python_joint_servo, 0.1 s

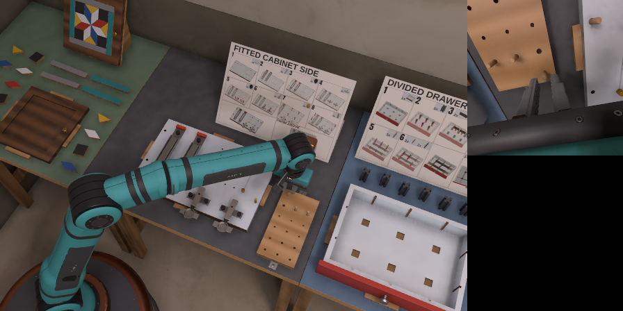R joints 59 21 79 0 80 -47, 473 -693 64, 0 0 -100, 20 98 0, 19. Camera -249 -678 1425, 51 11 -85, 21 -98 -1
arm.servo_j([1.034, 0.367, 1.372, 0.001, 1.403, -0.828])
arm.gripper.move(0.019)

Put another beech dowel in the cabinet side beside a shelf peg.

arm.servo_j([1.034, 0.368, 1.377, 0.001, 1.397, -0.828])
